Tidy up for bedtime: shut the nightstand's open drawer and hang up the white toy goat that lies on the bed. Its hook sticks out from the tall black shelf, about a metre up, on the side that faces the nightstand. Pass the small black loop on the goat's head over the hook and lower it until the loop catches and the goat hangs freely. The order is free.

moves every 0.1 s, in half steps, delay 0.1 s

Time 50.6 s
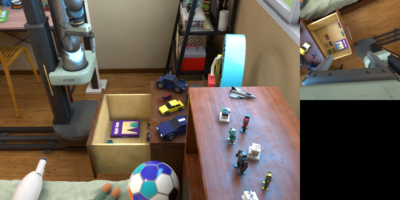C537 R415651548499600498404500527110e375582629

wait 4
Re509500504
hold
hold
Re509500504
R500500500500500500460
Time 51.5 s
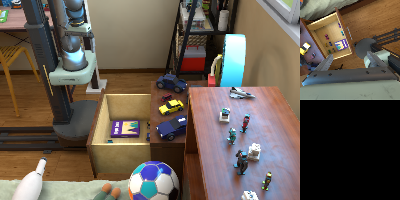C537 R415651548499600498404500528110e376582630

R494506490498500501460
R492514477495500505460
R482526458489500510460
R473536443484500512460
R465544429479498515467
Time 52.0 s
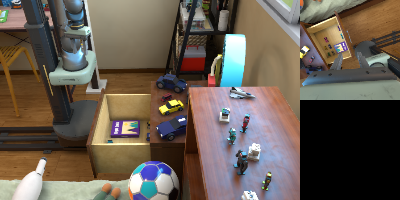C537 R413654542495600493404497528033e378582628

R461550420477496517500
R460554417477494517500
R458554417477492517500
R457556419479488517500
R461558421479486515500
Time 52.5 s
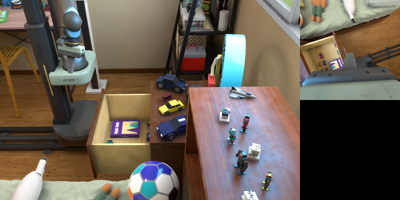C537 R402668521481595473404488525000e382583616

R464562424480482513500e505512448
R465568427482476512500
R470574434485472511500
R478580443488470507500
R485584453491468504500
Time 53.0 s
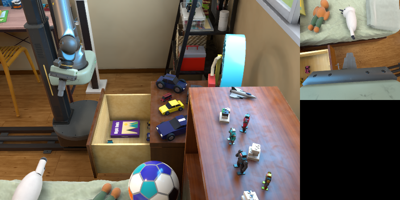C537 R392687500477586454403478508000e384587600

R489590464494466500500
R497590479497464497500
R504590493502464492500
R509588506505466489500
R511586515505468487500
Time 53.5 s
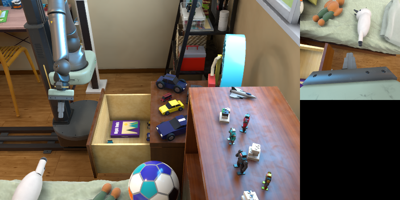C537 R390711492495584446405480477000e385595584

R520582528508468484500
R519576538511470482500
R519570546513472481500e439532457
R524566552514474479500e438536461
R524558558514476477500e439536465
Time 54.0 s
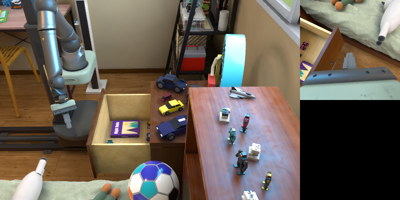C537 R395733500523587457414497449000e374604571

R525550564515476475500
R525542569517478475500
R525538571517480473500
R524530573517482473500
R523522572517482473500
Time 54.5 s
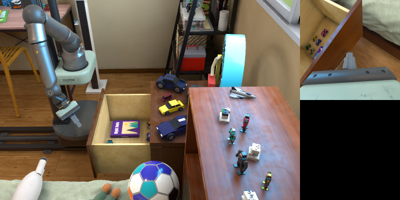C537 R402747518550583477429524434000e361613562

R526516567517484475500
R528512559516488479500
R532508544510490484500e489522485
R537504526507494489500e495518488
R544502514503498495500
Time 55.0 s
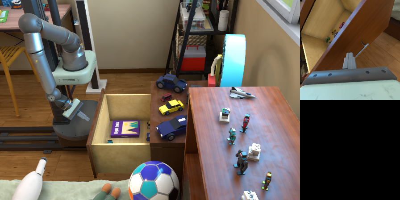C537 R410751535569572496446547430000e357621557

R548500504501498498500
R552500499
R563500498
R575500497
R579500498
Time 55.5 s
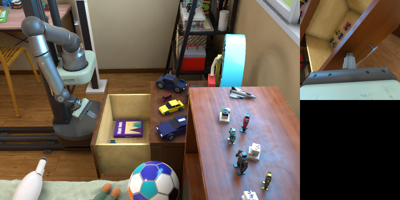C537 R423751537570571498448550430000e362623554

R585500497e537512487
R590500497
R592500497
R590500497
R589500498
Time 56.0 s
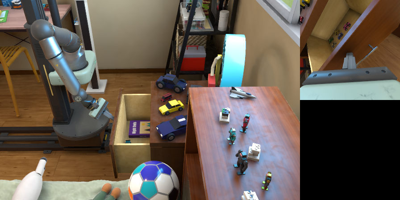C537 R447751536570571498448550430000e374626551

R589500498e548516492
R589500498
R587500498
R583498499
R577498499
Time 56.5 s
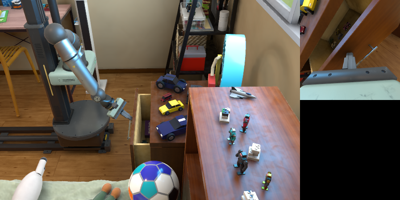C537 R471751536570571498448550430000e389630549

R566498499
R558500499e524520496
R546500499e516518494
R535500499e515512498
R525500498e513508499
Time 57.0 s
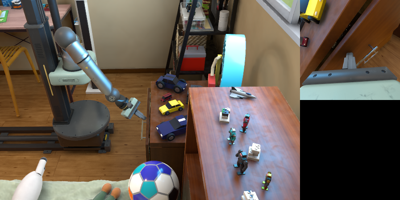C537 R488751535570571498448550430000e398634549

R519500499
hold
hold
hold
R502500501
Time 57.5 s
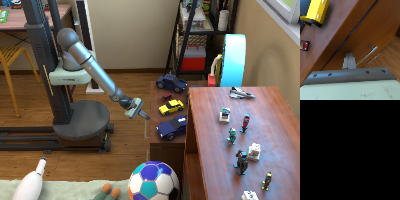C537 R492751535570571499448550430000e401636549

hold
R504500499
R506500500
R506500500
R508500500
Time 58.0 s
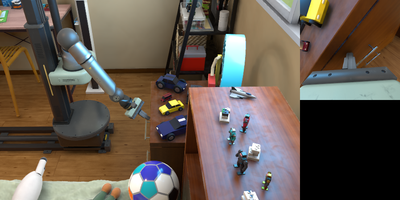C537 R493751535570571498448550430000e401636549

R511500499
R515500500
R500500500500500500500
hold
hold
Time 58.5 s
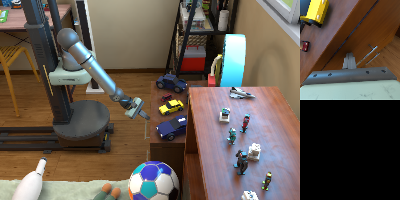C537 R493751535570571499448549430000e401636549

hold
hold
hold
R492498500501500498540
R480496499501500498540
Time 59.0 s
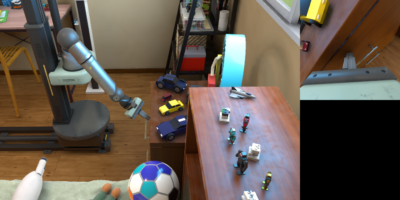C537 R493751535570571499448549430000e401636549

R461496492499502502540
R448496486498504506538
R433506472497508512500
R425514456495510517500e467486500
R421518444496514522500
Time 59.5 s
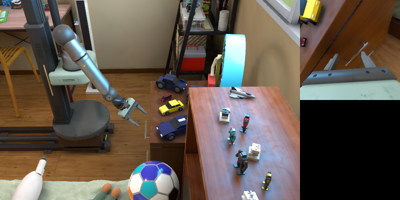C537 R481751532567574495444547431071e396631550

R418520435494516523500
R418520433494518523500
R418516433493520525500
R414512434492520525500
R415506437490520522500
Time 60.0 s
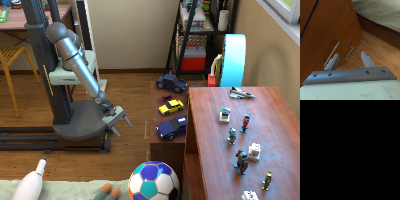C537 R458756514548586482425529440071e390629550

R413500436490520522500
R411496436490520522500
R408492439490522522500
R410488441488522522500
R409482443486522521500
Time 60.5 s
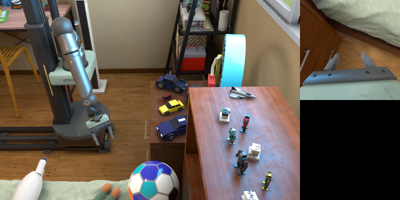C537 R434756497524591467411507455071e396624555

R409478445487522519500
R408474449487522519500
R407472451487522519500
R409466453485522519500
R406464457485522519500
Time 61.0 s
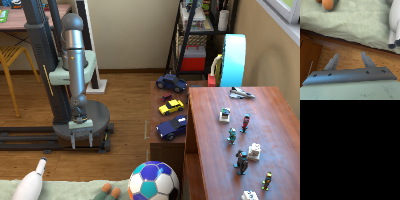C537 R408750482499588453404485475071e407622560

R409460462485522519500
R409458462485522519500
R416464464485518517500
R424474466486516513500
R444490469489512510500
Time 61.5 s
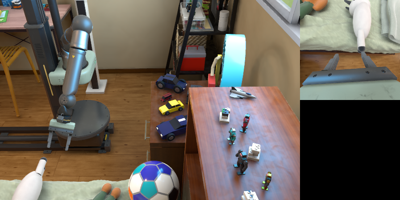C537 R382739471474579444406467497071e417626562

R461504473494506507500
R476510481497504503500
R487510488
R498508493
hold
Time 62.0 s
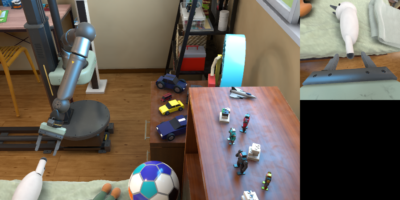C537 R372739465467574442407463506071e419634558

hold
hold
R497508495
R493516488
R487528478
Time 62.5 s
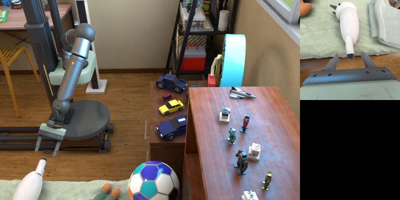C537 R372740464467574442407463506071e419634558

R481536470498498499500
R479544468
R480544466
R480542466
R479540470
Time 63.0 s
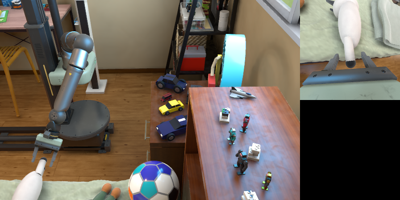C537 R367750456467574441407463505071e415646550

R485530478
R491518485499500498500
R496510493
hold
hold
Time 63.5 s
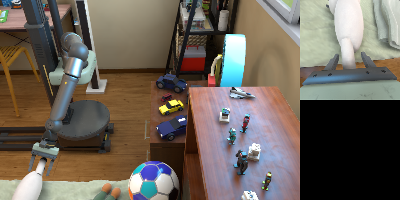C537 R364758451468574441407464505071e410653546

R502500501500500500460
R502500501500500500460
R500500500500500500460
R500498500500500500460
R502500499500498500500
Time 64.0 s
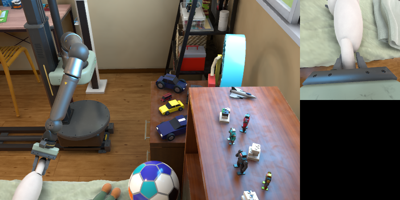C537 R363758451468574441407464506034e410653546

hold
hold
R500500500
hold
hold
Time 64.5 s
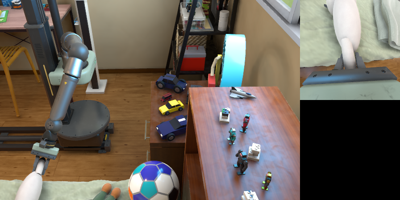C537 R363758451468574440407463505031e411653546

hold
hold
hold
hold
R501488498498500501500
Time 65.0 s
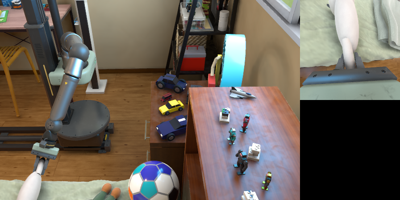C537 R364758451468574440407463505027e411653546

R503472497495500503500
R504448493489500503500
R506432491486500507500
R508426492483500508500
R506428493484500506500
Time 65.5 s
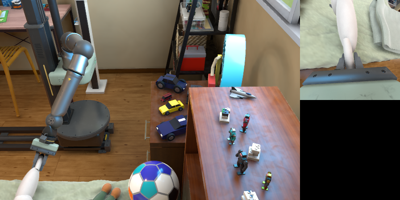C537 R364748450466569437408461507024e417650550

R505444495488500505500e532494521
R501464496493500504500e515494512
R501484496495500503500e513506505
Re512510503
R500498500
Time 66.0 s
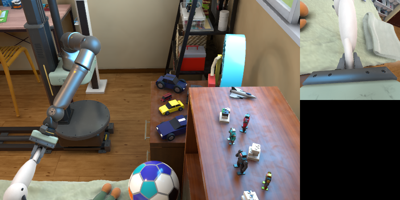C537 R365736449463563431410457510021e424648554

hold
R502496501496500501500
R512492501494498500500
R526486505492496498500
R545474510490492497500
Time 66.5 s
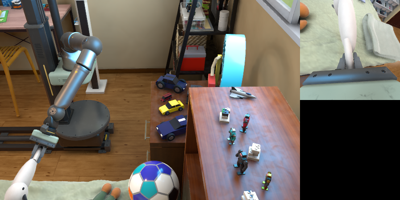C537 R367735449463561430410457510020e427650556

R566464515488488497500
R584456520486484496500
R591452522486482496500
R595448525485482496500
R594448527485482496500
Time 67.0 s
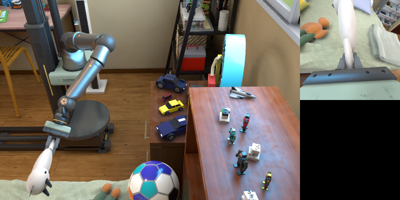C537 R386725454475555421408461502020e443651569

R595450531485482496500
R595450533485482494500
R594452537485482494500
R591452538485482494500
R591452540486480492500
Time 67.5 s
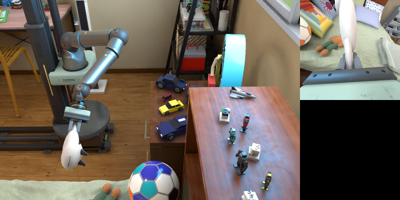C537 R415710464495544410407465489019e460652593

R590452542484480490500
R592452545484480490500
R591454548486480492500
R590454550486480490500
R590456552486480490500
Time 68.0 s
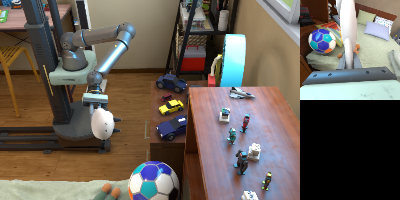C537 R438698475514533407408469476019e466653609

R589458554488480491500
R589458556488478489500e504486565
R588458558487478486500e501490560
R586460560487478486500e503504561
R587462562488478489500e502510563
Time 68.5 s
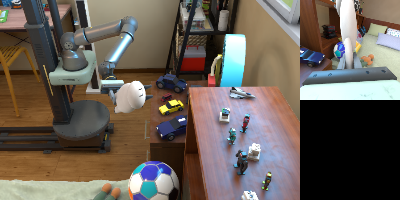C537 R463686491535520409412475460019e468651628

R584462565489478487500e499508560
R583462569489478485500e496508561
R581464569489478485500e496510557
R582464573489478485500e493510558
R577464576489478485500e492510556
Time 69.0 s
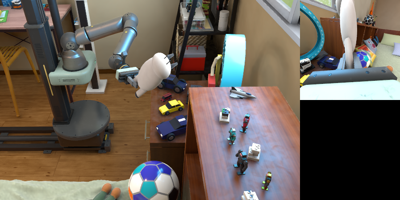C537 R487676510556505417419481444019e467653645

R574464579489476485500e491512558
R570466580492476483500e490512555
R569466584492478481500e486510554
R565466585492478483500e484508552
R562468588494476484500e484512552
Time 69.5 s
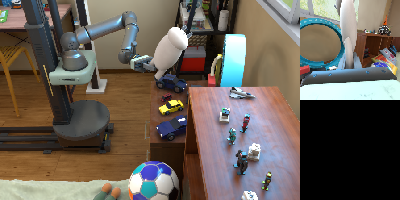C537 R507667532572489432431487429019e464655661

R559470592496476484500
R556474595496478484500
R551474596496478484500
R548476599496478484500
R544480600497478487500
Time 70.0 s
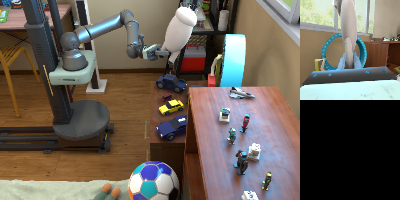C537 R523659558583475450446492416018e459658676

R541484604499478489500e469496548
R537486605499478489500
R534490606499478489500
R534498606500478492500
R533506604500478494500
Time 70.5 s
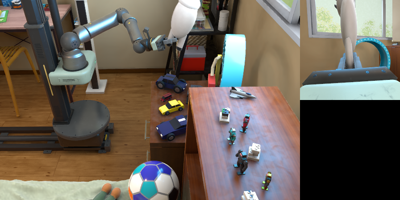C537 R534655587588465468464495407018e450660689

R533516602500480494500
R534528598501480496500e475518531
R535536594501482498500
R538544591501484498500
R543550590503484497500
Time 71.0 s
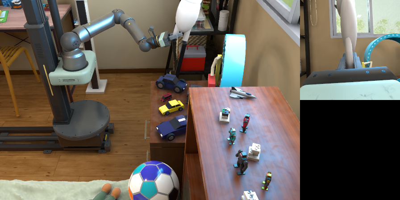C537 R544661615591462485483497402018e443665699

R545552582503484497500
R548554579501486498500
R551554573499488498500
R554554570499488496500
R557548558501492496500
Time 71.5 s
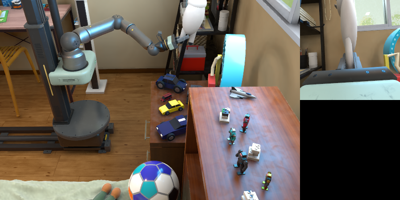C537 R557676638591460498496498400018e441677701

R559540551501494496500
R560530538500496494500
R565524527500498494500
R567520522500498494500
R565514519500498492500
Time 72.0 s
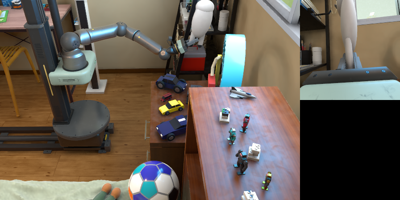C537 R574687651589455502501498400018e447687694

R560514516500500494500
R552510514499500496500
R537506510499500496500
R524504504
R512500503501500498500
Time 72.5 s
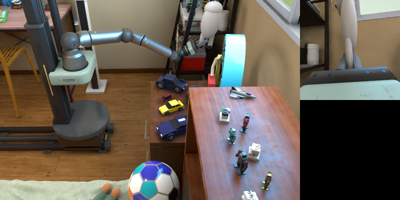C537 R589691656587451503502498400018e456692681

R502496501
hold
hold
R500498500
hold
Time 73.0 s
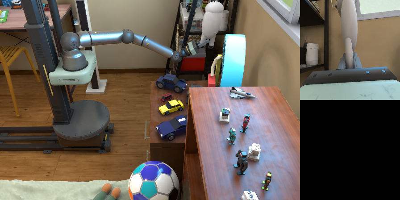C537 R590691656587450502502498400018e457692679

R499498502501502498500
R498494506497502497500
R496492514495504497500
R497492520493506496500
R497492528493504496500
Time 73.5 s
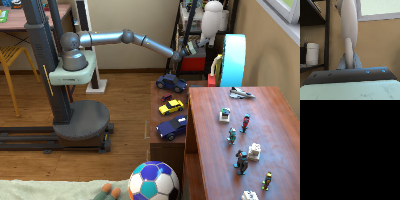C537 R590690657586449502500496400019e457692680

R496494530
R498496531
R502496532500502500500
R502498532
R500498531
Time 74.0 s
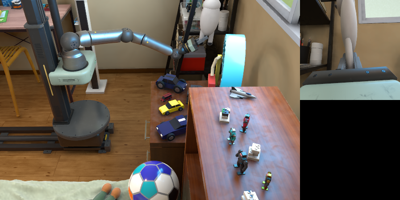C537 R590689666585448502497492400018e456691682

R501500529
R500500531
R499504527
R500508523
R500514516
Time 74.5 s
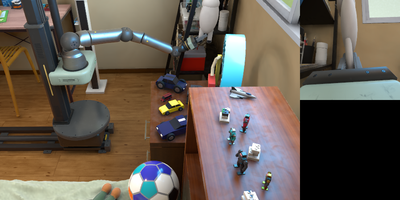C537 R590689674585448501497492400018e455691684

R498516514
R499514512
R500508506
R499504502
R499500502
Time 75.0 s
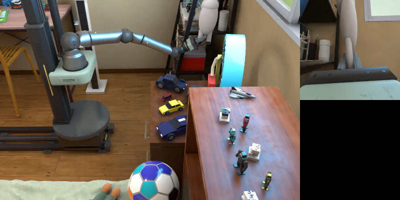C537 R590693677585448501497492400018e455693683

hold
hold
hold
R500500500500500500540
R500500500500500500540
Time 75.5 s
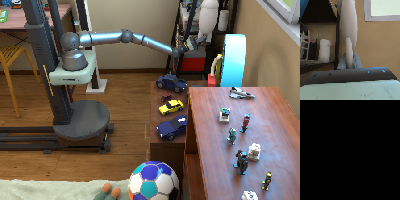C537 R590694678585448502497492400018e455693683

R500500500501500498540
R500500500501500498513
hold
hold
R496504499
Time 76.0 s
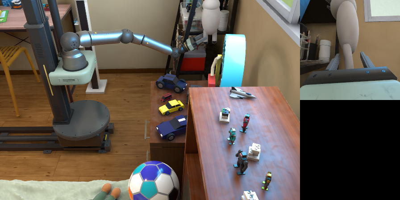C537 R590693678585447501497492400064e455693683

R488508499
R477514500
R465520501
R455526499
R451528498
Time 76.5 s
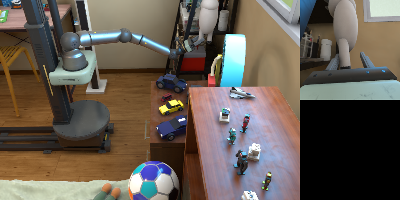C537 R585696678585447502497492400064e451694688

R447524490500500500500
R441516482e458510543
R438508476
R441502472
R451500475
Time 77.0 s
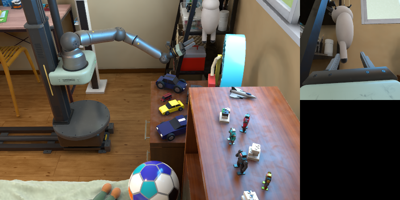C537 R569702674585448502498492400064e441696699

R465500483
R480498491
hold
hold
hold
